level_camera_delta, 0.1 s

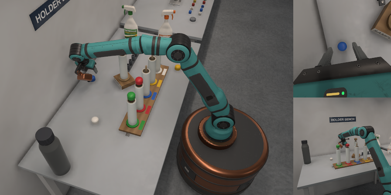R -342 1057 1178, 12 92 37, 96 -1 -30, 62. Base. Camera 1145, 1 74 67, 100 -1 0

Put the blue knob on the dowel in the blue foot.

R497517503501495500500 B500500500
